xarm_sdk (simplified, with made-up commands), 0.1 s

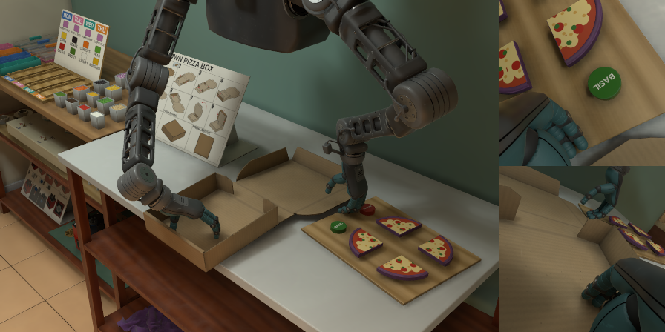R 322 67 878, -15 0 -99, -76 64 12, 96, tips 16 -11 123, 21 104 125, 3 105 126, -13 105 121. L -36 253 898, -2 -58 -81, -2 -81 58, 49, tips 15 -15 124, 21 -78 125, 3 -78 125, -13 -80 122. Base. Camera 1133 1084 1793, -62 -62 -49, -71 71 0
right.set_servo_cartesian([322.1, 67.4, 877.8, 173.1, -5.6, -129.1])
right.set_gripper_position(850)
right.move_thumb(16.2, -11.3, 123.4)
right.move_index(21.3, 104.0, 124.8)
right.move_middle(3.2, 105.1, 126.2)
right.move_ring(-12.5, 104.7, 121.4)
left.set_servo_cartesian([-35.9, 253.5, 898.4, 144.4, 0.3, -1.6])
left.set_gripper_position(430)
left.move_thumb(14.9, -14.5, 123.9)
left.move_index(20.8, -77.9, 125.0)
left.move_middle(3.4, -78.4, 125.2)
left.move_ring(-12.7, -79.7, 121.6)
base.move(0.0, 0.0, 0.0)

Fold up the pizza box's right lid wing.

right.set_servo_cartesian([320.4, 63.9, 872.5, 169.8, -7.7, -129.2])
right.set_gripper_position(818)
right.move_thumb(15.0, -2.9, 125.8)
right.move_index(21.3, 99.9, 126.4)
right.move_middle(4.2, 103.5, 126.2)
left.set_servo_cartesian([-37.0, 242.2, 897.7, 139.7, 0.5, -1.6])
left.set_gripper_position(455)
left.move_index(21.3, -81.1, 125.1)
left.move_middle(3.5, -80.3, 125.2)
left.move_ring(-12.0, -80.1, 121.6)
base.move(0.0, -0.1, 0.0)
